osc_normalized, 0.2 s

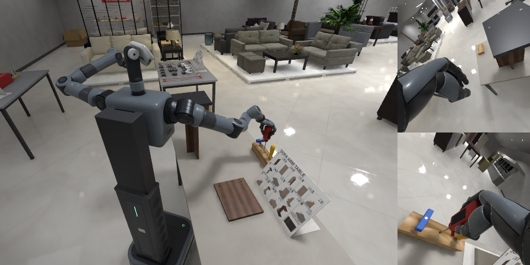R 612 -625 968, -1 -10 -100, 41 -91 8, 38, tips 18 21 123, 26 73 125, 6 78 125, -14 68 121. L 492 337 1302, -1 -1 -100, -82 57 0, 11, tips 17 -33 124, 25 -60 125, 6 -60 125, -14 -60 121. Base. Camera -708 -572 1799, 78 28 -56, 33 -94 -1

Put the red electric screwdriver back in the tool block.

[-0.001, 0.002, -0.034, 0.000, 0.000, 0.000, 0.52, 0.000, 0.000, 0.000, 0.000, 0.000, 0.000, 0.000, 0.000, 0.000, 0.000, 0.000, 0.000, 0.000, 0.000, 0.000, 0.000, 0.000, 0.000, 0.77, 0.000, 0.000, 0.000, 0.000, 0.000, 0.000, 0.000, 0.000, 0.000, 0.000, 0.000, 0.000, 0.000, 0.000, 0.000]
